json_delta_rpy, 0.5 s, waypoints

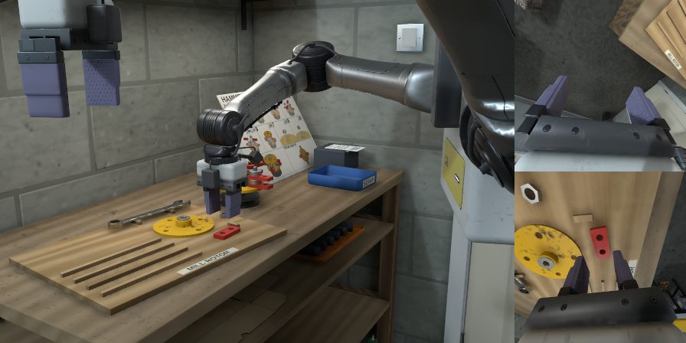R 515 -171 72, 0 -1 -100, -93 36 0, 41. L 516 347 352, 0 0 -100, 0 -100 0, 94. Base. Camera 214 846 404, 21 -95 -23, -98 -21 -1

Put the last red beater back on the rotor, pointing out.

{"right": {"position": {"x": -0.6, "y": 7.2, "z": -35.1}, "rotation": {"roll": 0.7, "pitch": 0.0, "yaw": 0.0}}, "left": {"position": {"x": -0.2, "y": -0.2, "z": -0.3}}}
